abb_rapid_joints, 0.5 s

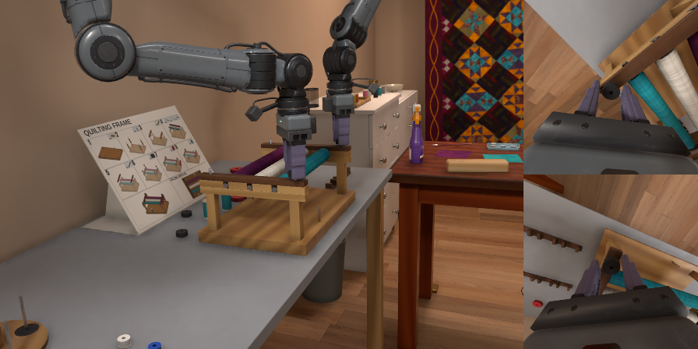R joints -8 81 -61 110 -23 -28 33, 138 -434 982, 0 0 -100, -89 45 0, 39. L joints -1 -1 -102 84 8 -86 -17, -38 -142 982, 0 0 -100, 94 -35 0, 39. Torso joints 746. Base. Camera -883 490 1262, 81 -53 -26, -56 -83 -6
T_ROB_R: MoveAbsJ [-8.4,80.5,-61.2,109.9,-22.6,-28.0,33.1], vmax, fine, tool0;
T_ROB_R: g_MoveTo 39.5;
T_ROB_L: MoveAbsJ [-1.1,-1.3,-102.0,83.9,8.3,-85.6,-16.9], vmax, fine, tool0;
T_ROB_L: g_MoveTo 38.7;
Set_torso [746.2];
Set_base [0.0,0.0,0.0];

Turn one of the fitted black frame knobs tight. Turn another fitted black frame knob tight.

T_ROB_R: MoveAbsJ [-5.5,80.7,-64.5,110.0,-22.3,-28.2,-23.3], vmax, fine, tool0;
T_ROB_L: MoveAbsJ [-4.8,-3.1,-104.4,81.2,39.7,-84.0,10.7], vmax, fine, tool0;
